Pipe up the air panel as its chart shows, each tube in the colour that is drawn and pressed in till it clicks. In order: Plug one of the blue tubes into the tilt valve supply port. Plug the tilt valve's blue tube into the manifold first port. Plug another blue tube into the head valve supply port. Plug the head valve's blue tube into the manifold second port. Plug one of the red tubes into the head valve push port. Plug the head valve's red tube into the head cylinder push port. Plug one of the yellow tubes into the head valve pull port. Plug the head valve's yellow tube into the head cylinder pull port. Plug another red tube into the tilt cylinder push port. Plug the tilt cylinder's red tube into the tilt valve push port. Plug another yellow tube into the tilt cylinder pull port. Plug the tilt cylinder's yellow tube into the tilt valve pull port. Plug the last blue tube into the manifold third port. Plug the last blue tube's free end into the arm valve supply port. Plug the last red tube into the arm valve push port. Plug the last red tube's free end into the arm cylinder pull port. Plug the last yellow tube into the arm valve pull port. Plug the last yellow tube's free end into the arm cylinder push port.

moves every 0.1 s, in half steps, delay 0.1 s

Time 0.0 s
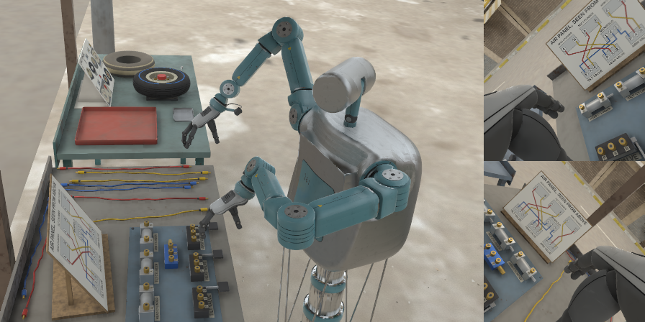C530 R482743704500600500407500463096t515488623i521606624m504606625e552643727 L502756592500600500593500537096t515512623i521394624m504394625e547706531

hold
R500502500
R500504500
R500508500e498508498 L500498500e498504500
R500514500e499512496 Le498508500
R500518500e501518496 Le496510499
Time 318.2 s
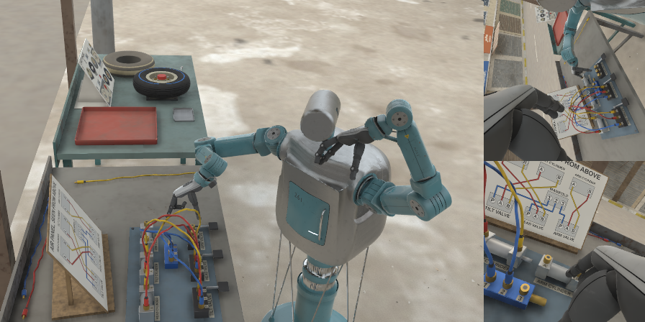C530 R467799668499595470400500502069t515488623i515601625m507543574e485775751 L580693585460581457566494425096t515512623i521394624m504394625e646711576

B490436561
B490439559
B490442556
B491445553
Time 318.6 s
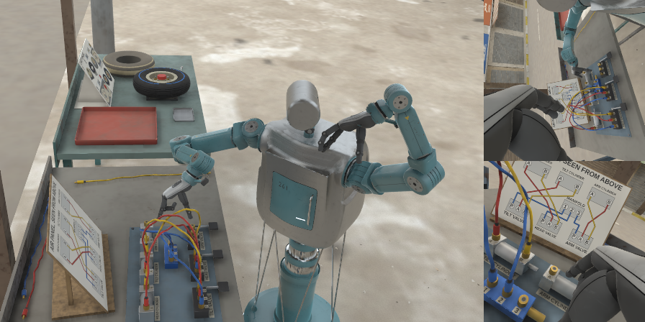C530 R459799665505595470401500483069t515488623i515601625m507543574e461775750 L586693606469581451579494439096t515512623i521394624m504394625e652711610

B492449549
B492453546
B492457541
B493462537
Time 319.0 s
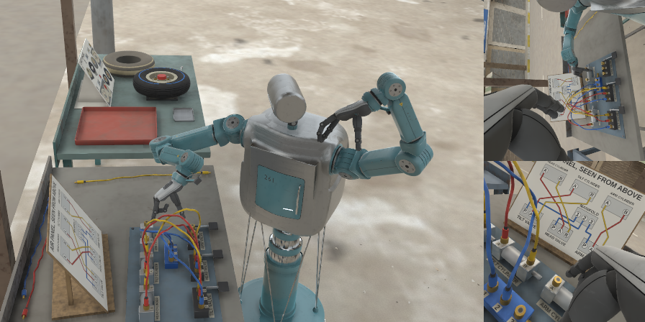C530 R453799662509595471405500469069t515488623i515601625m507543574e442775747 L587693623476581446587494452096t515512623i521394624m504394625e653711638

B494467532
B495472527
B496477522
B496482517
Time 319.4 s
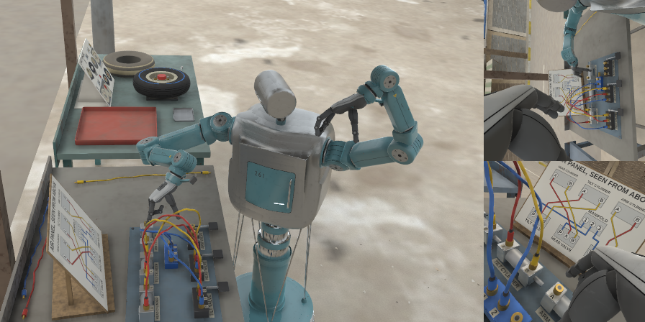C530 R450799660512595472408500460069t515488623i515601625m507543574e430775743 L587693634482581444592494460096t515512623i521394624m504394625e651711656

B497488512
B499493507
hold
hold
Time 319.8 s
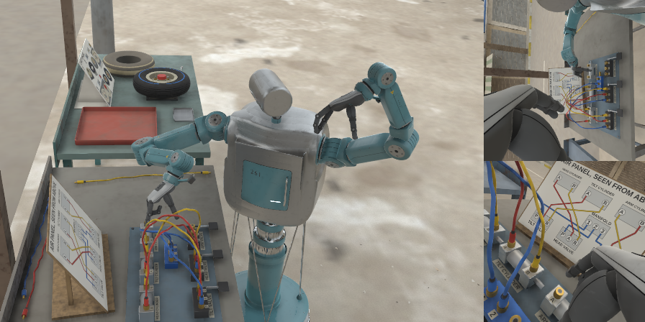C530 R449799659513595472410500457069t515488623i515601625m507543574e425775741 L587693637483581444593494463096t515512623i521394624m504394625e649711663

hold
hold
hold
hold
hold
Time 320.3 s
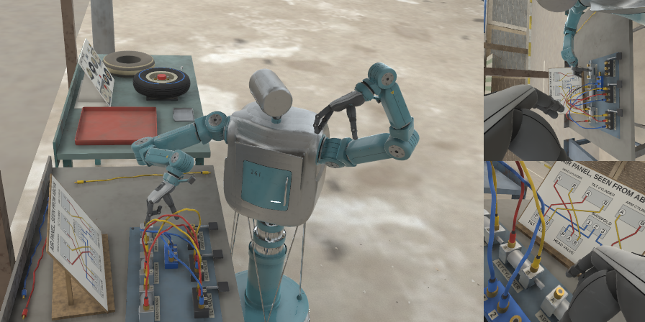C530 R449799659513595473410500457069t515488623i515601625m507543574e425775741 L587693637483581444593494463096t515512623i521394624m504394625e649711663

R473498511504502501500
R442496523508504502500
R413494538510504502500
R397494545512506502500
